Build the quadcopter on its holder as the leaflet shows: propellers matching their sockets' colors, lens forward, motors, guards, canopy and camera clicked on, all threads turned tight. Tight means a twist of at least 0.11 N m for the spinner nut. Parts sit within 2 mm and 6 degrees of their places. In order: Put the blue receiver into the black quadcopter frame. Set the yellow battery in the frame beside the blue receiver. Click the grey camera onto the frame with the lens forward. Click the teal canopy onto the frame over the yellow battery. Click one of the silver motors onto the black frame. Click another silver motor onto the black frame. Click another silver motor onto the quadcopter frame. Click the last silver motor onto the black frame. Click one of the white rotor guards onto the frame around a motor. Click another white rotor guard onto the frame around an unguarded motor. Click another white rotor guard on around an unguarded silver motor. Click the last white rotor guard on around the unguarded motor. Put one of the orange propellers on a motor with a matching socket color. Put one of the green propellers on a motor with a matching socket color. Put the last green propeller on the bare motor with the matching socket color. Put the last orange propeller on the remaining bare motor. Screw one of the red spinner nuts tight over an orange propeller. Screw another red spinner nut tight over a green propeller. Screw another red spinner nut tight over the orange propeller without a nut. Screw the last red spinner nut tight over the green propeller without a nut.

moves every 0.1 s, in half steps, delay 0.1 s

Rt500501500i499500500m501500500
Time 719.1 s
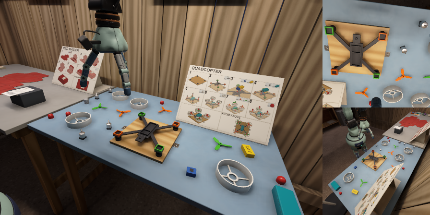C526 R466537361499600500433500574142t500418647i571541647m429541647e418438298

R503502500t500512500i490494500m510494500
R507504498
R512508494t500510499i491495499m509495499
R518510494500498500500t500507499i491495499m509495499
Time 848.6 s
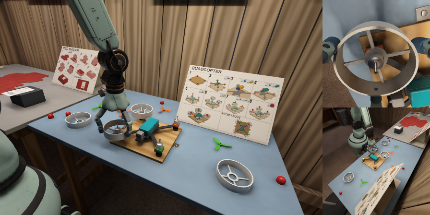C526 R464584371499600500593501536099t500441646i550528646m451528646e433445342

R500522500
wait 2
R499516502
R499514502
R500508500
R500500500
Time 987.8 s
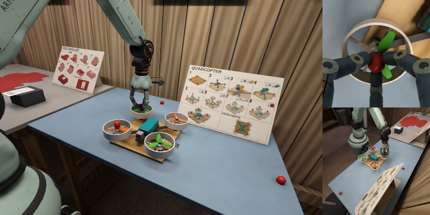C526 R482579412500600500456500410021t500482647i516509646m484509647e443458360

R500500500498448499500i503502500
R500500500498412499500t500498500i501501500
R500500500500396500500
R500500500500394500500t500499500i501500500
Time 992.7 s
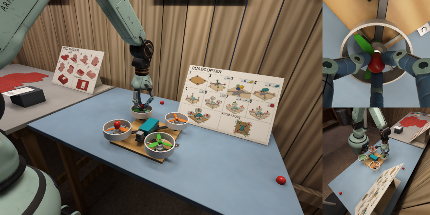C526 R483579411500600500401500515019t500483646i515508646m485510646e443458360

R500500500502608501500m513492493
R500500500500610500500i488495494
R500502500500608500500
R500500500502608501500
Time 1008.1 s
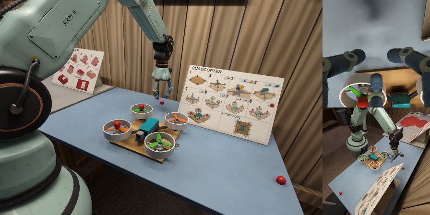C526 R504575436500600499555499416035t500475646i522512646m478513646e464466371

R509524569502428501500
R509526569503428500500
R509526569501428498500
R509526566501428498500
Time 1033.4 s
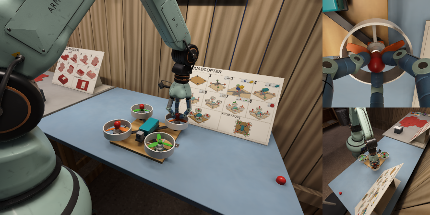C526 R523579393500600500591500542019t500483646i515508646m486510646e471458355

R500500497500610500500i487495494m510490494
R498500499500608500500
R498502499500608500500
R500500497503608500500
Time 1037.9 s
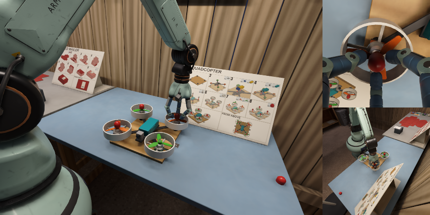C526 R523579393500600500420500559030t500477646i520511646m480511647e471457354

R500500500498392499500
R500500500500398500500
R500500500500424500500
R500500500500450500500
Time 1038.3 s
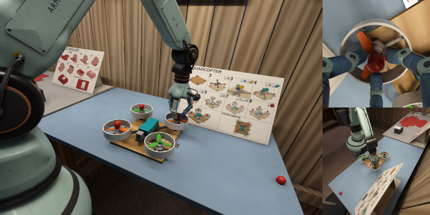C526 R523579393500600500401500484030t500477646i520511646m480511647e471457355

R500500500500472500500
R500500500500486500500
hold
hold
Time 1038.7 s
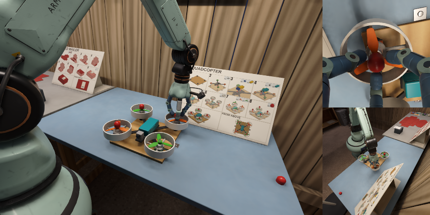C526 R523579393500600500409500459030t500477646i520511646m480511647e471457355

Rt500505500i496498500m504498500
hold
R500500500500502500500t500505500i496498500m504497500
Ri496497500m504497500
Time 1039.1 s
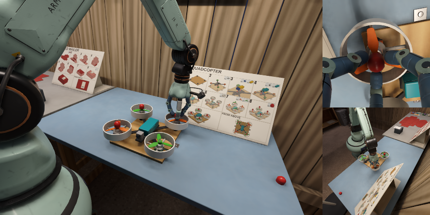C526 R523579393500600500409500459024t500480647i517510646m483510647e471457355

R500500500500502500500t500499500i499499500m505497500
R501500498500506500500t500504498i496498498m504498498
R501500498500514500500t500508496i492495495m508495495
R501502498500528500500t500510496i490494495m510494494
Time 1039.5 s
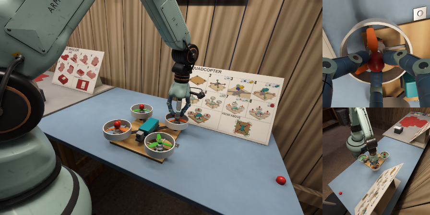C526 R523579393500600500408500461021t500481647i516509647m484509648e471457354

R500500500500560500500t500507497i493496496m508495495
R500500500500592500500
R500502500500606500500t500508497i491495496m509493495
R500502500500608500500i490495495m510492494
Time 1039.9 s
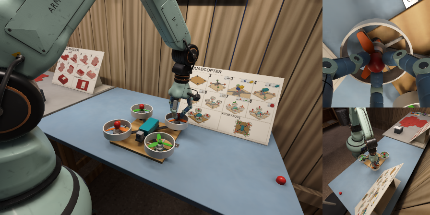C526 R523579393500600500400500504019t500482646i515509646m485510646e471458355

R501500498500608500500t500509496i489494494m511491493
R501500498502608501500m511491494
R500502500502610501500
R500500500500610500500
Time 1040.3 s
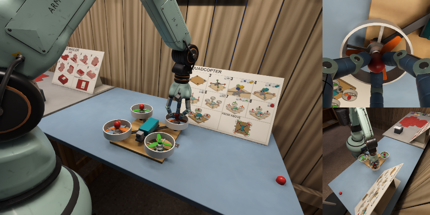C526 R523579393500600500434500575019t500483646i515509646m485509646e471458355

R500500500500608500500
R500500500500608500500
R498500499500608500500
R500502500503610500500
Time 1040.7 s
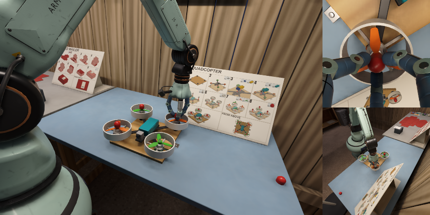C526 R523579393500600500511500599019t500483646i515509646m485509646e471458355

R500500500503610500500
R500500500500608500500
R500502500500608500500
R500500500502610501500
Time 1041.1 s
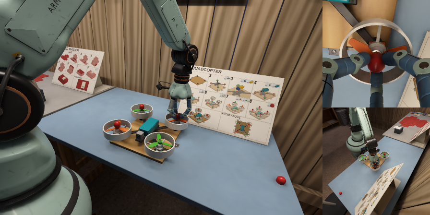C526 R523579393500600500581500559019t500483646i515509646m485509646e471458355

R500500500502608501500i489495495m511490494
R500502500500608500500
R500500500500610500500
R500500500501610498500
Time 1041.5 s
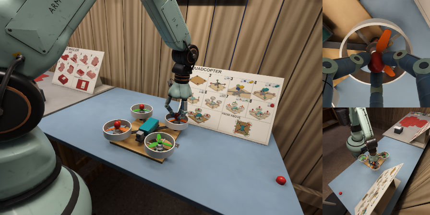C526 R523579393500600500598500481019t500483646i515509646m485509646e471458355

R500502500501608498500
R500500500502606501500
R500500500502608501500
R500502500500610500500
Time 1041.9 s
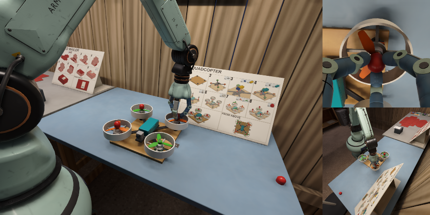C526 R523579393500600500553500415019t500483646i515509646m485509646e471458355

R500500500500608500500
R500500500500606500500
R500502500500610500500
R500502500500600500500
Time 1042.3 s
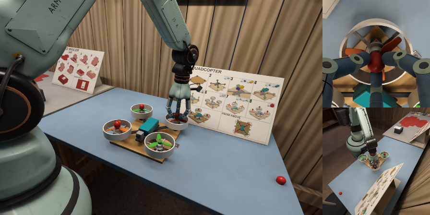C526 R523579393500600500473500404019t500483646i515509646m485509646e471458355

R500500500500562500500
hold
hold
R500500500500500500500
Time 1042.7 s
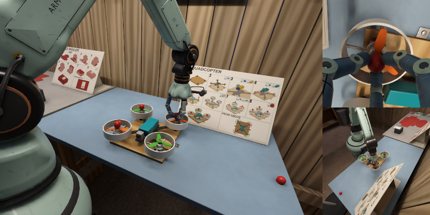C526 R523579393500600500431500427019t500483646i515509646m485509646e471458355

Rt500507497i491496496m508493495
Rt500502499i497499499m503497499
R501500498500498500500t500499500i501501500m499501500
R501500498500492500500t500497500i503502500m497502500
R500500500500482500500t500497500i503502500
R500500500500450500500
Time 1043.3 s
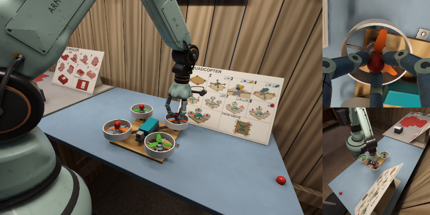C526 R523579393500600500435500424024t500480646i517510646m483510647e471458355

R500500500498418499500m498501500
R500500500498404499500t500499500i501500500
R500500500500402500500t500499500
R500500500500400500500i501500500
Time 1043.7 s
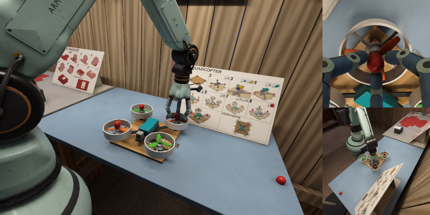C526 R523579393500600500490500401028t500478646i519511646m481511647e471458355

R500498500500400500500
R500498500500400500500
R500500500500402500500
R500500500500400500500
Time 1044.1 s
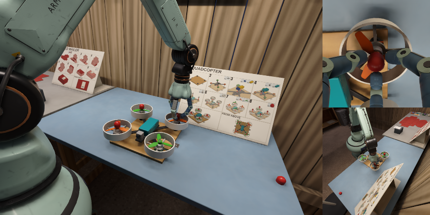C526 R523579393500600500561500421029t500478646i519511646m481511647e471457355

R500500500500400500500
R500500500498400499500
R500500500498402499500
R500500500499402502500
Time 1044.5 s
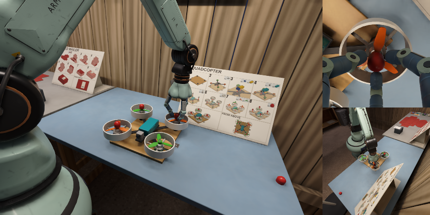C526 R523579393501600500599499485029t500478646i519511646m481511647e471457355

R500500500499400502500
R500500500500400500500
R500500500500406500500
R500500500500426500500
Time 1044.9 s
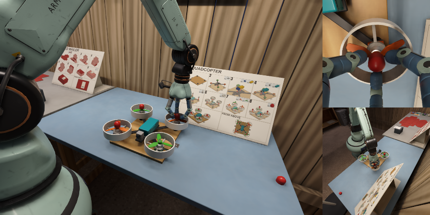C526 R523579393500600500583500556029t500478646i519511646m481511647e471457355

R500500500500450500500
R500500500498472499500
R500500500498488499500
R500500500500496500500
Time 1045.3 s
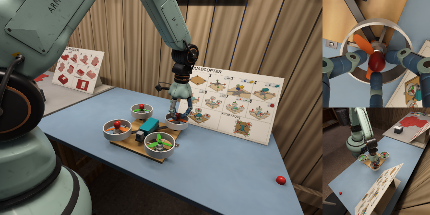C526 R523579393500600500560500580029t500478646i519511646m481511647e471457355

hold
hold
Rt500504500i497498500m504497500
hold
R499500502t500504500i497498500m504497500
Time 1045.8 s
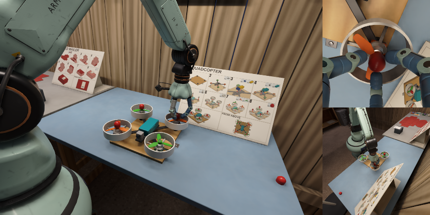C526 R523579393500600500559500581027t500478646i519511646m481511647e471457355

R499500502500502500500t500504500i496498500m505497500
R500500500t500502500m501500499
R500500500500506500500t500503498i496498498m506497497
R500502500500514500500t500509495i488493493m514493492
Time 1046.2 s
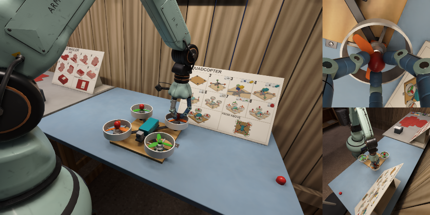C526 R523579393500600500560500580021t500482647i516509647m484509648e471457355

R500502500500526500500t500512494i485492491m517490490
R500502500500550500500t500511495m516491491
R500502500500572500500m515491492
R500502500502580501500t500511495i485492492m516490491
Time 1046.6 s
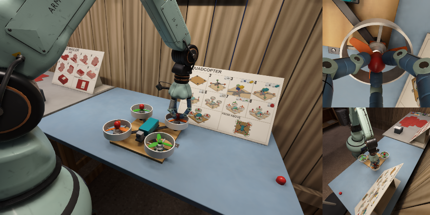C526 R523579393500600500576500565018t500483646i516508646m485509646e471458355

R500502500502582501500t500513494i483491491m518489490
R500502500500584500500t500515493i481490489m520488488
R499502502500582500500t500516492i480490488
R499502502500582500500
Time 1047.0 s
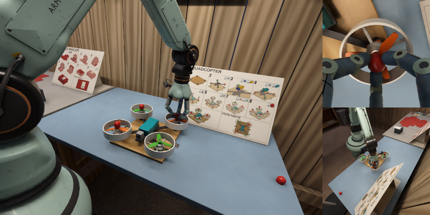C526 R523579393500600500600500509018t500483646i516508646m486508646e471458355

R500502500500582500500m520487487
R500502500501580498500
R500502500501578498500
R500502500500568500500
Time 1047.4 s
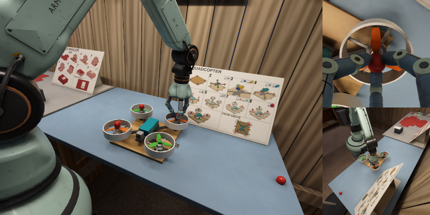C526 R523580393500600500586500448018t500484646i515508646m485508646e471458355

R500502500500556500500
R500502500500544500500
R500502500500538500500
R500502500500532500500
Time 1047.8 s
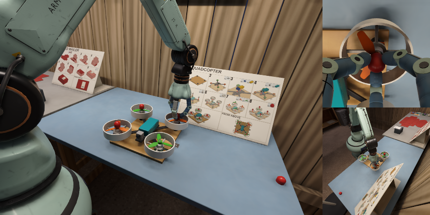C526 R523580393500600500555500417018t500484646i515508646m486508646e471458355

R500502500500528500500
R500502500500526500500
R500502500500526500500
R500502500500526500500i479491488m519487488
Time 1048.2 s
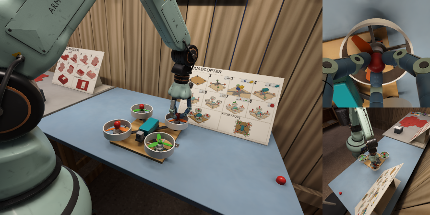C526 R523580393500600500535500406018t500484646i516508646m486509646e471458355

R500502500500524500500
R500502500500520500500
R500502500500518500500m518485488
R500502500500516500500
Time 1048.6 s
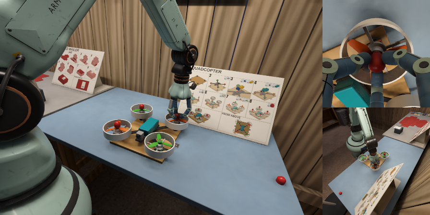C526 R523580393500600500517500402018t500483646i516508646m487509646e471458355

R502502501500512500500
Ri477493487m517484488
hold
hold
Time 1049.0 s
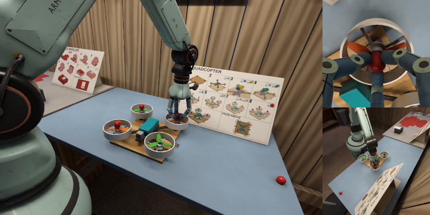C526 R523580393500600500509500400018t500483646i516507646m487510646e471458355

R500502500500506500500m516483488
R500502500500512500500
R500502500500514500500
R500502500500516500500i476494487m516482488
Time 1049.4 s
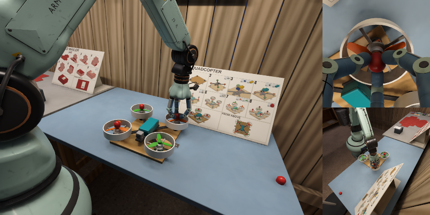C526 R523580393500600500504500400018t500483646i516507646m487510646e471458355

R500502500500516500500
R500502500500514500500
R500502500500514500500
R500502500500514500500t501515492i476495487m515481488
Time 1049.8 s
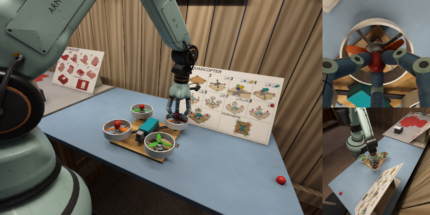C526 R523580393500600500493500400018t500483646i516507646m487510646e471458355

hold
R500502500500504500500
hold
Rt501515492i475496487m514480488
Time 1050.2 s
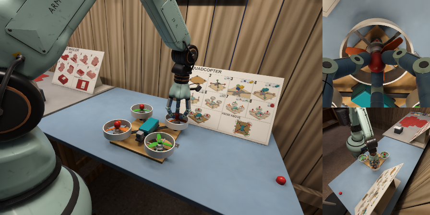C526 R523580393500600500486500401018t500483646i516507646m487509646e471458355

Rt501512494i483494491m513489492
R500504500t500504499i493499498m504495498
Rt500499500i501500500m499501500
R500502500t500497500i502502500m497501500
R500498500t500495500i504503500m496502500
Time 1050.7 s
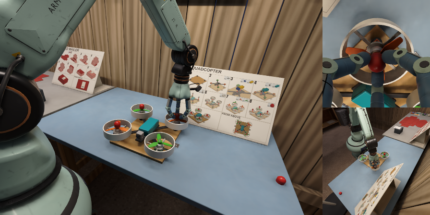C526 R523580393500600500486500401020t500482646i517507646m486510646e471458355

R500484500t500493500i505504500m493503500
R503470500500498500500i503504500m494502500
R509456495500494500500
R520448488500488500500i500501501
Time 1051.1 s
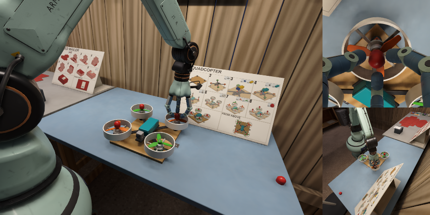C526 R523576393500600500486500401033t500475646i522511646m480513646e470456354

R544456474500474500500
R567474461500462500500t500500501
R581494452500456500500
R589508448498452499500
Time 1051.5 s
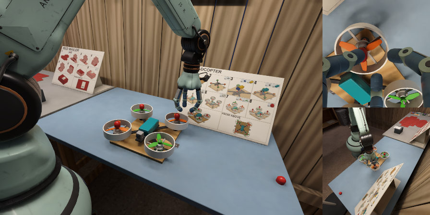C526 R532567388500600500505500400035t500474646i522512647m478513646e471455350

R592516445498450499500
R590518444498450499500
R587518444498450499500
R586520440498450499500
